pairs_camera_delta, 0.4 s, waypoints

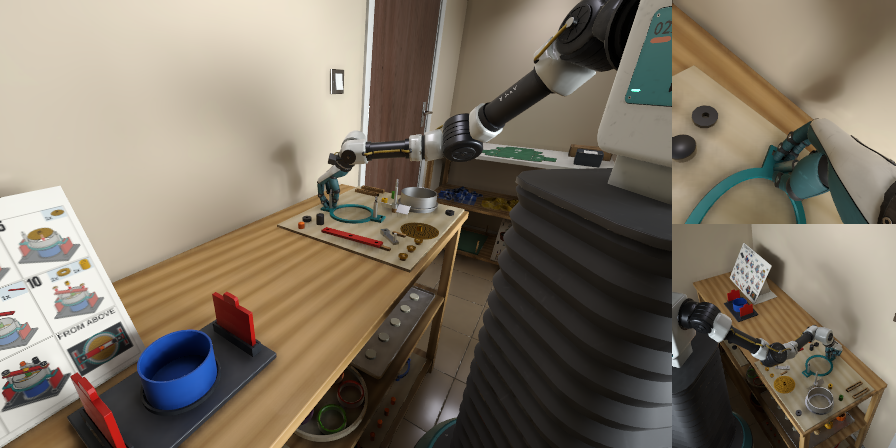R -19 -71 1103, 10 93 34, -83 -12 55, 11, tips 13 34 124, 24 61 126, 6 60 123, -10 40 63, -21 39 57. Base. Camera 425, 2 -91 -41

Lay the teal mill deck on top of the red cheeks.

position x=+0 y=-7 z=-3 rotation rx=-0.1 ry=+0.0 rz=-0.2 grip=-11 thumb thumb_x=+4 thumb_y=+13 thumb_z=-3 index index_x=-2 index_y=-10 index_z=-3 middle middle_x=+0 middle_y=-1 middle_z=+0 ring ring_x=+0 ring_y=+0 ring_z=-4 little little_x=+1 little_y=+0 little_z=-2 | base forward=+0 left=+0 turn_left=+0.0
